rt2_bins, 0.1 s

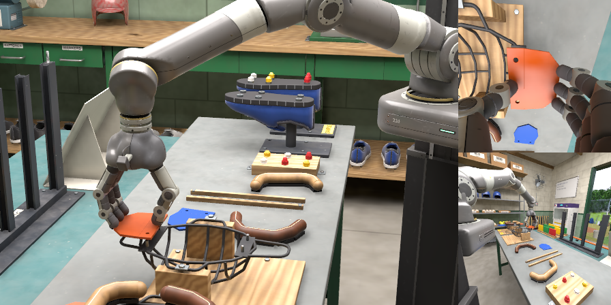R 748 -264 148, 0 -1 -100, 49 -87 1, 57, tips 0 -39 176, 30 41 178, 0 41 178, -30 42 178. Base. Camera 1663 795 746, -71 -63 -32, -67 75 0

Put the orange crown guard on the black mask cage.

0 128 128 128 128 128 128 184 128 128 128 128 128 128 128 128 128 128 128 128 128 128 128
